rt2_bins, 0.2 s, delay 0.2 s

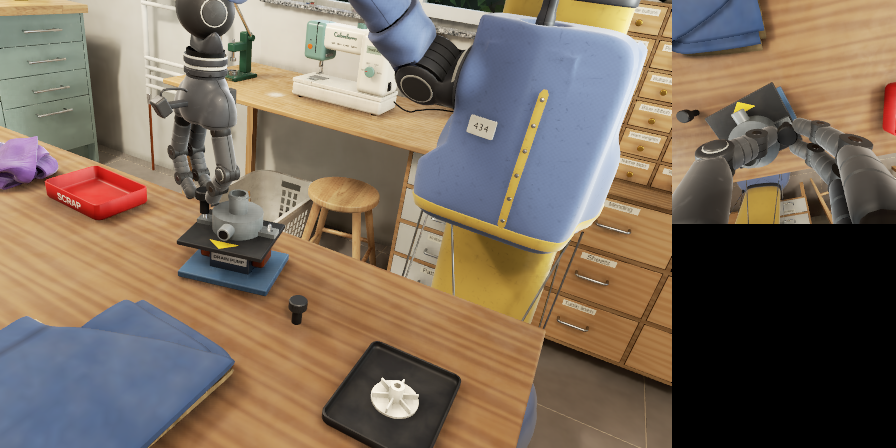R 750 -289 939, 0 -1 -100, -17 -98 1, 15, tips 0 -19 176, 15 20 178, -15 18 178. Camera 1272 257 1285, -77 -45 -46, -55 83 11

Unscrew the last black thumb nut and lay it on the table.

0 134 96 131 128 128 128 255 128 128 128 128 128 128 128 128 128
